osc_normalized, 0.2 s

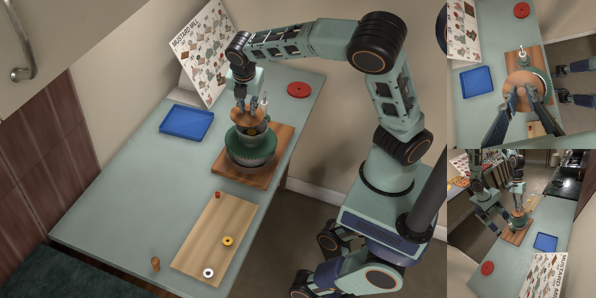R 476 6 235, 8 -32 -94, -98 -21 -1, 22. Base. Camera 12 888 1070, 37 -59 -72, -85 -53 0

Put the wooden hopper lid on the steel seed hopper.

[-0.065, -0.040, -0.037, -0.001, -0.002, -0.040, 1.00, 0.000, 0.000, 0.000]
